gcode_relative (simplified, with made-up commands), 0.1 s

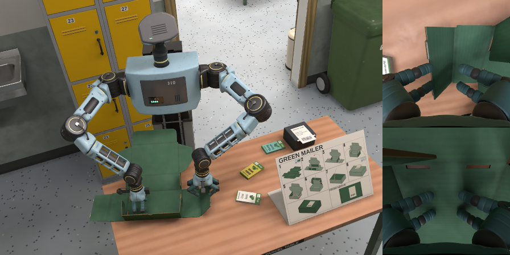R 398 -155 798, 0 0 -100, -100 3 0, 37, tips 19 -27 111, 19 27 111, -19 27 111, -19 -27 111. L 404 133 860, 0 -2 -100, -4 -100 2, 38, tips 18 26 111, 19 -28 112, -19 -28 112, -19 26 110. Base. Camera 1525 137 2223, -76 -2 -65, 4 100 -8

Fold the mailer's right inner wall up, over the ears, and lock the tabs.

T1 G91 G1 X0.0 Y0.0 Z0.0 A0.0 B0.0 C0.0 S44.5
T2 G91 G1 X0.0 Y10.4 Z-5.2 A-2.1 B0.4 C0.0 S36.4
